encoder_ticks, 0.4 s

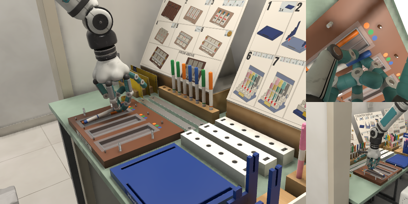R joints 8 17 123 1 34 81, 512 -61 49, 11 0 -99, 0 -100 0, 9, tips 0 -8 144, 110 -36 130, 7 13 148, -8 13 148, 20 7 93. Torso joints 571. Base. Camera 205 -822 392, 45 81 -39, 85 -52 -9
2141,2239,3451,2063,2432,2965,9,0,-8,144,110,-36,130,7,13,148,-8,13,148,20,7,93,571,0,0,2048

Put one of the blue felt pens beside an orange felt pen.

2141,2250,3465,2068,2395,2956,0,0,0,139,111,-36,129,4,5,144,-7,7,145,20,7,94,571,0,0,2048
